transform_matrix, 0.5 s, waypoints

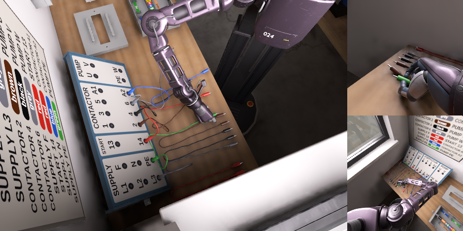R 356 -112 1, -29 42 -86, 71 70 10, 1, tips 15 30 91, 15 50 92, 5 37 53, -8 35 47, -18 36 43. Base. Camera 750 -201 958, -33 -7 -94, -32 95 4
matrix: -0.642 0.710 -0.289 0.356 0.579 0.697 0.423 -0.112 0.502 0.104 -0.858 0.001; gripper: 0.001; thumb: 0.015 0.030 0.091; index: 0.015 0.050 0.092; middle: 0.005 0.037 0.053; ring: -0.008 0.035 0.047; little: -0.018 0.036 0.043
base: 0.000 0.000 0.000

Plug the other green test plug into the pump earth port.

matrix: -0.650 0.703 -0.288 0.356 0.576 0.703 0.417 -0.113 0.496 0.106 -0.862 0.031; gripper: 0.000; thumb: 0.019 0.055 0.072; index: 0.020 0.026 0.073; ring: -0.008 0.035 0.048; little: -0.018 0.036 0.042
